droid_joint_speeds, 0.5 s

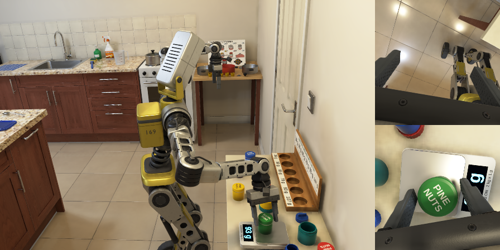R joints 104 94 -119 115 -117 83 -71, 324 -508 78, 4 -34 -94, -99 -10 0, 68. L joints 0 123 20 107 127 -96 25, 333 362 351, 0 0 -100, 0 -100 0, 110. Torso joints 416. Base. Camera -52 -1447 920, 10 91 -41, 99 -14 -6

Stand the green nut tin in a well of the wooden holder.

[0.01, -0.01, 0.02, 0.00, 0.01, 0.03, 0.00, 0.61, 0.00, 0.00, 0.00, 0.00, 0.00, 0.00, 0.00, 0.00, 0.000, 0.000, 0.000, 0.000]
